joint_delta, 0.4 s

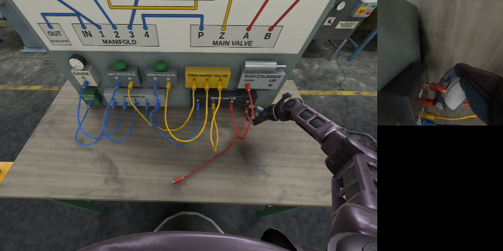R joints 52 44 -72 52 123 -48 106, 597 -235 867, 56 81 -16, -15 -9 -98, 3, tips 13 26 91, 16 47 92, 6 37 53, -9 36 47, -18 35 43. Torso joints 735. Base. Head 2 56. Camera 121 -1 1444, 56 2 -83, 3 -100 0

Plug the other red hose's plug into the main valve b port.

R497485520455513485455497t505525483i506475479m500500500r500500500l500500500 B500500500
